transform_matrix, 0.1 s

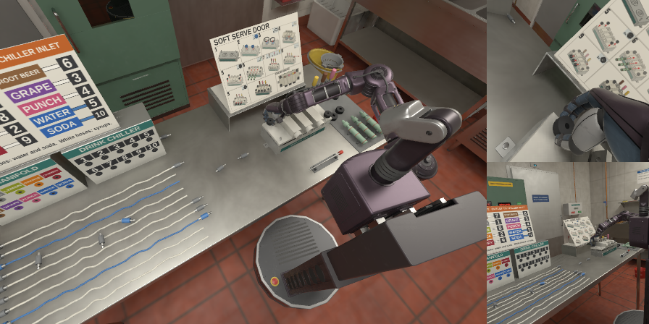R 500 97 924, -1 0 -100, 92 39 0, 22, tips 12 22 104, 21 56 105, 6 58 105, -8 35 47, -18 34 43. Base. Camera -108 435 1703, 48 -18 -86, -29 -96 4
matrix: -0.393 0.920 -0.006 0.500 0.920 0.393 0.001 0.097 0.004 -0.005 -1.000 0.924; gripper: 0.022; thumb: 0.012 0.022 0.104; index: 0.021 0.056 0.105; middle: 0.006 0.058 0.105; ring: -0.008 0.035 0.047; little: -0.018 0.034 0.043
base: 0.000 0.000 0.000

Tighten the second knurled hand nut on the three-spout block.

matrix: -0.248 0.969 0.003 0.501 0.969 0.248 0.005 0.097 0.004 0.004 -1.000 0.925; gripper: 0.007; thumb: 0.016 0.054 0.090; index: 0.018 0.040 0.099; middle: 0.005 0.041 0.098; ring: -0.008 0.036 0.047; little: -0.018 0.035 0.043
